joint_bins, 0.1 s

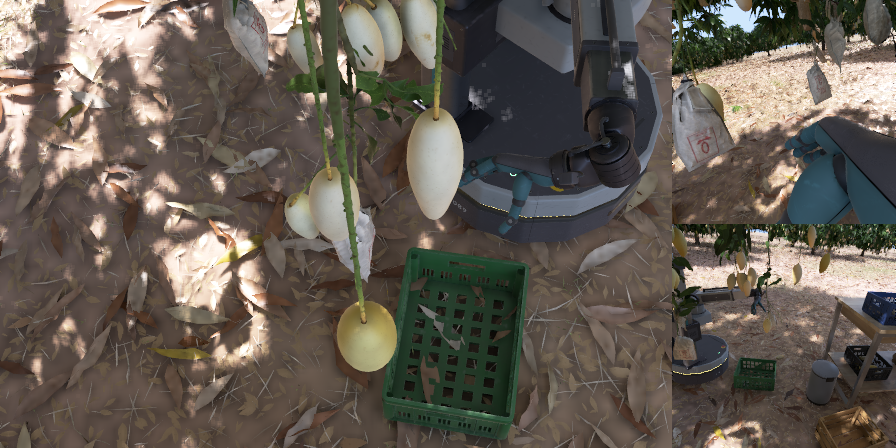R joints 52 100 105 -62 -96 140, 264 -600 777, -14 -74 -65, -99 12 8, 93, tips 15 -10 122, 21 103 119, 4 105 123, -13 105 119, -28 101 98. Torso joints 284. Camera 673 -1220 2023, -40 29 -87, 70 71 -8

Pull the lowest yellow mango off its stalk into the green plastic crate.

128 128 128 128 128 128 255 128 128 128 128 128 128 128 128 128 128 128 128 128 128 128 121
